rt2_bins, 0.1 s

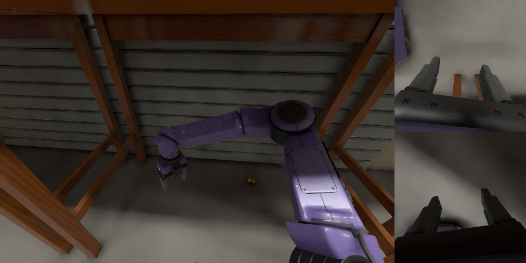R 499 -142 236, 0 0 -100, 18 -98 0, 70. L 321 360 318, 0 0 -100, 71 71 0, 70. Base. Head -29 36. Camera 127 -42 745, 71 -39 -58, -48 -88 0

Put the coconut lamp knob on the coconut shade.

0 126 110 125 128 128 101 64 128 128 128 128 128 128 65 128 128 128 128 128
